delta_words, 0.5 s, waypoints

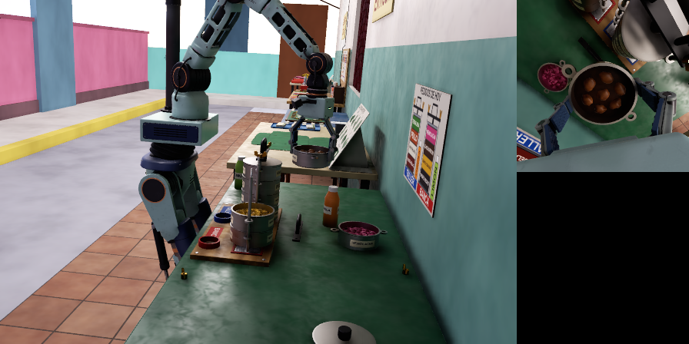R 185 314 1475, 0 100 1, -81 -1 59, 121. Base. Camera 548, 1 25 97, 100 -5 0

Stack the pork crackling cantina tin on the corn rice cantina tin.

R left 93 up 61 near 126 cw 4 close 9 B500500500
